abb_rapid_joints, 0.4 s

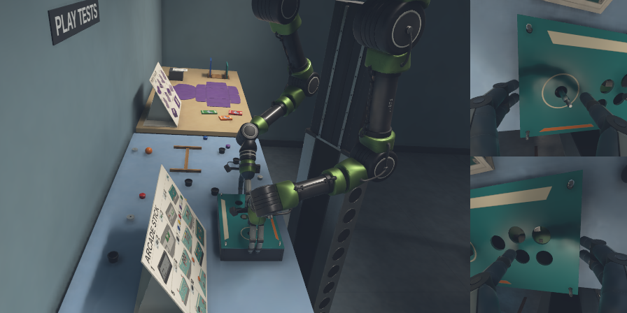R joints -12 -45 113 55 -48 97, 193 -110 73, 7 16 -99, -43 -89 -17, 98, tips 0 -60 145, 12 55 147, -12 55 147. L joints -10 -17 99 48 -97 73, 286 79 74, -8 -16 -98, -43 -88 17, 95, tips 0 59 146, 12 -54 148, -12 -54 148. Torso joints 844. Base. Camera 854 795 820, -49 -74 -46, -85 51 8
T_ROB_R: MoveAbsJ [-12.2,-44.5,112.9,54.7,-47.5,97.0], vmax, fine, tool0;
T_ROB_R: g_MoveTo 98.4;
T_ROB_R: Set_thumb [0.0,-60.2,145.4];
T_ROB_R: Set_index [11.5,55.4,147.1];
T_ROB_R: Set_middle [-11.5,55.3,146.8];
T_ROB_L: MoveAbsJ [-9.7,-17.5,99.4,47.9,-97.0,73.2], vmax, fine, tool0;
T_ROB_L: g_MoveTo 95.2;
T_ROB_L: Set_thumb [0.0,58.6,146.0];
T_ROB_L: Set_index [11.5,-53.8,148.1];
T_ROB_L: Set_middle [-11.5,-53.5,147.7];
Set_torso [843.8];
Set_base [0.0,0.0,0.0];

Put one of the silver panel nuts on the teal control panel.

T_ROB_R: MoveAbsJ [-8.4,-44.9,112.8,55.6,-50.2,93.7], vmax, fine, tool0;
T_ROB_R: g_MoveTo 100.9;
T_ROB_R: Set_thumb [0.0,-60.5,146.0];
T_ROB_R: Set_index [11.5,58.6,146.5];
T_ROB_R: Set_middle [-11.5,59.0,146.8];
T_ROB_L: MoveAbsJ [-8.6,-17.2,99.0,47.6,-97.7,72.4], vmax, fine, tool0;
T_ROB_L: g_MoveTo 94.7;
T_ROB_L: Set_thumb [0.0,59.8,146.0];
T_ROB_L: Set_index [11.5,-52.5,148.2];
T_ROB_L: Set_middle [-11.5,-52.4,148.2];
Set_base [0.1,0.2,0.0];
